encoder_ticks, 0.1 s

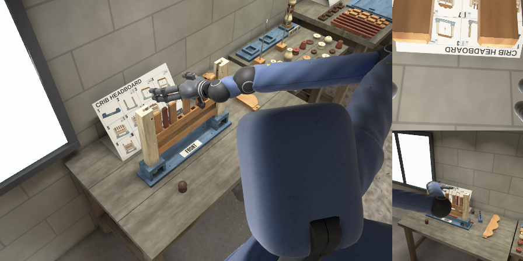R joints 74 91 -87 131 -15 -43 12, 739 -518 1095, 91 -6 -41, 8 100 1, 142, tips 0 -83 177, 15 81 178, -15 82 178. Torso joints 729. Base. Camera 59 176 1889, 42 -53 -74, -78 -63 1
2886,3086,1057,3540,1879,1561,2182,142,0,-83,177,15,81,178,-15,82,178,729,0,0,2048

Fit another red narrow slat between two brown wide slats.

2886,3088,1057,3542,1880,1561,2182,142,0,-83,176,15,81,178,-15,81,178,729,46,-5,2049
